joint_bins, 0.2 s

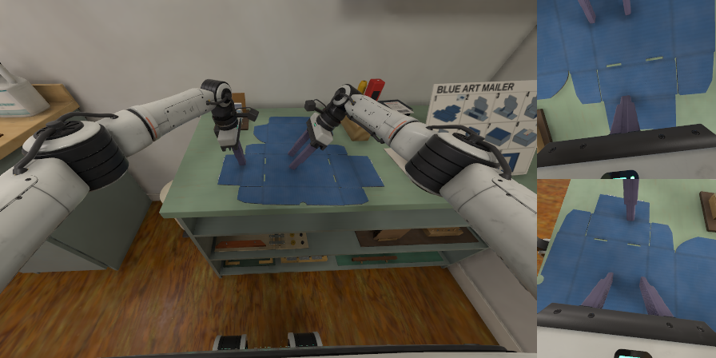R joints 80 13 -75 28 -76 79 -77, 653 -107 19, 3 50 -86, 100 -5 1, 62. L joints 86 7 -89 40 -90 77 -60, 650 81 16, 12 -14 -98, -99 3 -12, 0. Torso joints 306. Base. Head -2 47. Camera 148 -2 455, 68 -2 -73, -3 -100 0

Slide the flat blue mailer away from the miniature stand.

124 145 127 164 126 123 146 124 129 140 127 155 126 127 143 1 128 128 128 128 128 128
